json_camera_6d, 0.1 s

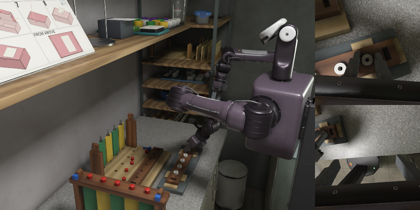R 329 -14 1650, -20 97 15, 43 -5 90, 110. L 163 227 1514, -43 59 68, 69 -27 67, 28. Base. Camera 828, 0 -93 -37
{"right": {"position": [0.329, -0.014, 1.650], "rotation": [-0.879, -0.249, 0.408, 0.432, -0.051, 0.900], "gripper": 0.110}, "left": {"position": [0.163, 0.227, 1.514], "rotation": [-0.580, -0.759, 0.296, 0.691, -0.266, 0.672], "gripper": 0.028}, "base": [0.000, 0.000, 0.000]}

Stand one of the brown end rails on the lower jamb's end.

{"right": {"position": [0.329, -0.014, 1.650], "rotation": [-0.879, -0.249, 0.407, 0.432, -0.051, 0.900], "gripper": 0.110}, "left": {"position": [0.162, 0.219, 1.511], "rotation": [-0.589, -0.754, 0.291, 0.685, -0.275, 0.675], "gripper": 0.028}, "base": [0.000, 0.000, 0.000]}
